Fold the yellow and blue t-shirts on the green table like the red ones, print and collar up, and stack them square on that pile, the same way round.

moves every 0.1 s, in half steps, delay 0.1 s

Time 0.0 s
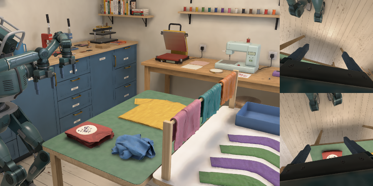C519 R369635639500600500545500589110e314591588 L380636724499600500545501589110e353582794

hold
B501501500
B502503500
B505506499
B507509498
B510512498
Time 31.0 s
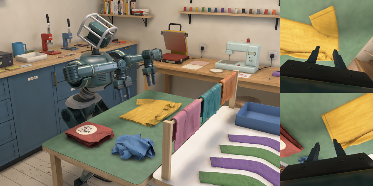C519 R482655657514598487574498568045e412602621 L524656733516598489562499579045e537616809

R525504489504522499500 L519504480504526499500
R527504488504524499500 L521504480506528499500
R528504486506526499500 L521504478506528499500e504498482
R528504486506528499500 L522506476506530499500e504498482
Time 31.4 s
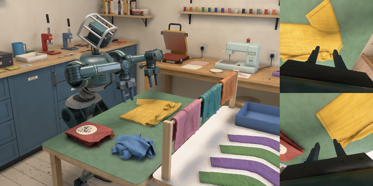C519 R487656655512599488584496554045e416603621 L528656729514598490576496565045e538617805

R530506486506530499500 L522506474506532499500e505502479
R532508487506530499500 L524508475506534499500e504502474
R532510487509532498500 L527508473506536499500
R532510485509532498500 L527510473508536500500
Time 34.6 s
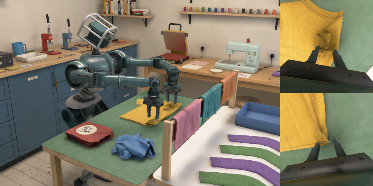C519 R522678640500600500584500446045e447615633 L555678704500600500584500446045e539626778

R500530498 L503532507
R500524500 L501526504
R500514500 L500516502
hold
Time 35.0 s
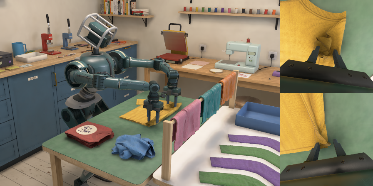C519 R522684639500600500584500446045e447618633 L555684705500600500584500446045e539629779

hold
R500500500
R500500500500500500460 L500500500500500500490
R500500500500500500460 L500500500500500500490
R500500500500500500460 L500500500500500500460
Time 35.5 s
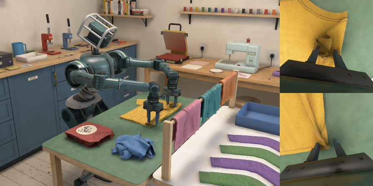C519 R522684639500600500584500446036e447618633 L555684705500600500584500446037e539629779

hold
hold
hold
hold
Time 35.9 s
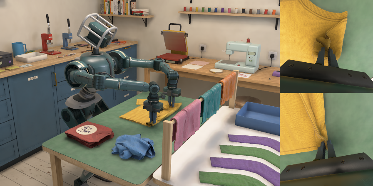C519 R522684639500600500584500446003e447618633 L555684705500600500584500446004e539629779

hold
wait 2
R500496502498500498500 L500492500499498496500
R498490502495500493500e489482493 L498484502497496493500
R496486501494500490500 L493476503494494490500
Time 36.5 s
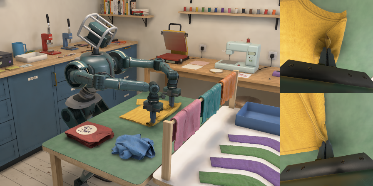C519 R522684640501600499584499446002e446616632 L555683705502600499585498447003e539628780

R496486501492500488500 L491474504492492488500
R493488503491500488500 L488474506493490486500
R491488502491500486500 L488478508495488485500
R490490506489500483500 L484484509492486482500
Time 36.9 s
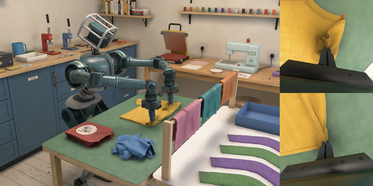C519 R521681640510599493584488447002e441613629 L553678706511599495587488453003e540626784

R488494506486500480500 L479492512490484479500
R484496509485500476500 L474496515489482477500
R479496512483500474500 L472496516489480475500e500488518
R477498513483500474500 L470498516488478473500
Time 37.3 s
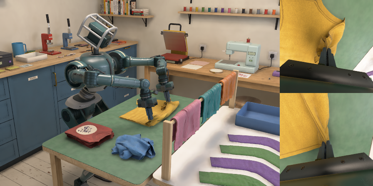C519 R518680641525595484580470449002e433610625 L549676709528596491589471465003e540624790

R478498514483500476500 L472498514488478473500
R481502510486500480500 L475504513490480479500
R483504511489500483500 L475508509494484482500
R484508509491500486500 L480514508495486485500
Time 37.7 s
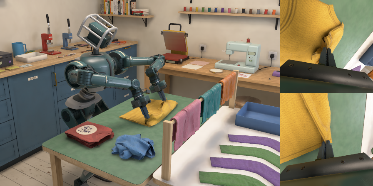C519 R513679644541588474574452453002e427610623 L543676712546588489586453481003e540624789

R486510509492500488500 L482518508495486487500
R488512508492502488500 L484520507497488487500
R488512508494500490500 L487520505497490487500
R488512506494500492500 L491518504496490489500
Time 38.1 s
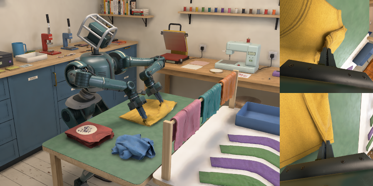C519 R510681646549582469569442456002e425612622 L539680713556582491582443490003e540627786

R493510505495500493500e498504498 L491516502495492493500
L496510501499496496500
R498502502
hold
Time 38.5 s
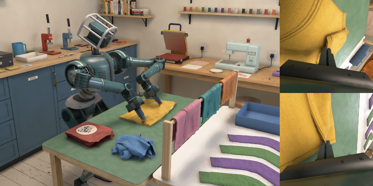C519 R509683647552579467567439458002e425612621 L538683714560579492579439495003e540628784

L500500500
hold
hold
R502498498 L507492497501502504500
R505494497502500502500 L512482494504506509500
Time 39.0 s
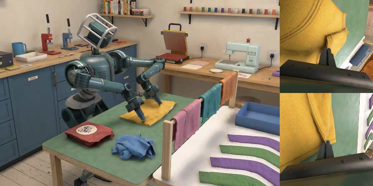C519 R509683647552579467567439457002e425612621 L538682714559580492580440494003e540628784

R507492495503500505500 L518476492506510512500
R509492496503500505500 L521472488505510513500
R509492496503500505500 L526470485507512516500
R510490494505500507500 L526472485508514518500
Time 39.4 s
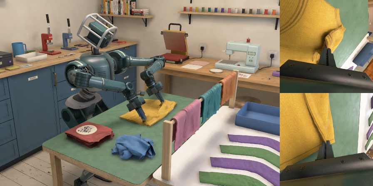C519 R510682646549582469569442456002e425611622 L542677711550586492585449485003e540624787

R510490494505500507500 L531474482508514520500
R510492494505500507500 L535476481510514521500
R510494492506500508500 L537480480508516520500
R512494492506500510500 L538486478508516520500
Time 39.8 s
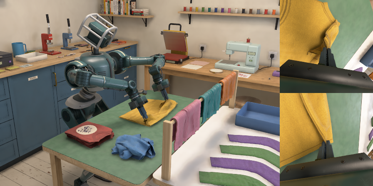C519 R512680644544586472572448454002e426610623 L550672707536593493589463473003e540622786

R512494492506500510500 L538490478508516520500
R512494492506500510500 L540490476508516520500
R512494492506500510500 L543490475506516520500
R512494492506500510500 L543494473506516518500
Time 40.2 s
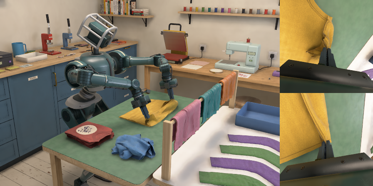C519 R515678643537590476575455452002e429609624 L558670702521598495590479461003e539621780

R510496494506500510500 L541496472506516518500
R510496494506500508500 L538496476507514516500
R510498494505500507500 L538496478507512516500
R507498495505500507500 L536498477505512513500
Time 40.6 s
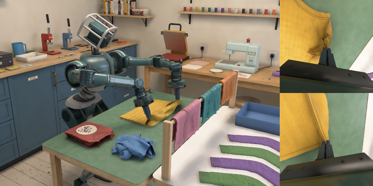C519 R517678641531593480578463450002e431609625 L567669696506600498587494450003e537621769

R507500495505500505500 L531498480504510511500
R507498495503500505500 L524498485504508509500
L514498491
L507500497
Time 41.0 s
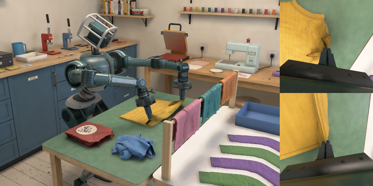C519 R518677641529594482579466449002e433609626 L571668693500600500584500446003e533621758

hold
R500500500 L500500500500500500500
L500500500
hold
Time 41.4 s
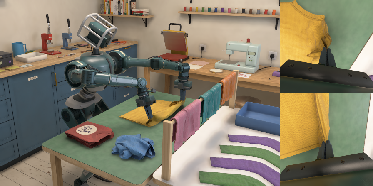C519 R518677641529594481579466449002e433609626 L572668694500600500584500446003e533621758

hold
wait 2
R505500497502500502500 L505502497498500498500
R510498494503500505500e509494506 L512504494495500493500
R514498491505500505500 L518506492492500490500
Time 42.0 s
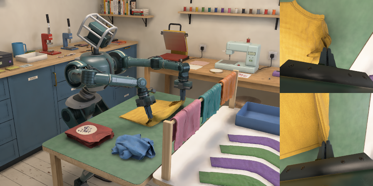C519 R519677640528594482580467449002e434609626 L572669693502600499584498446003e533621759

R517496489505500505500 L521508490491500488500
R520498486505500507500 L523510487491502486500
R522498486505500507500 L523512487491502484500
R522500486505500507500 L525516487489500483500e506502518
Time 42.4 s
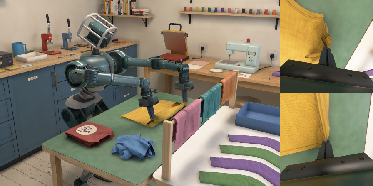C519 R523677638523596485581472448002e438610628 L577670691511599493583487446003e534622761

R523500487505500507500 L525518487487500483500
R524500483505500507500 L525518487487500483500
R524504483505500507500 L523520487489500483500
R524508483503500505500 L523522487491500484500
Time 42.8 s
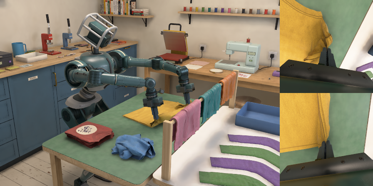C519 R528677635518598489582479447002e445612632 L582674688523596485581472448003e536624764

R524512485501500504500 L521526488491500486500
R524518485502500502500 L519526490491500488500
R522520486 L518522492492500488500
R517518487502500500500 L514520491494500488500
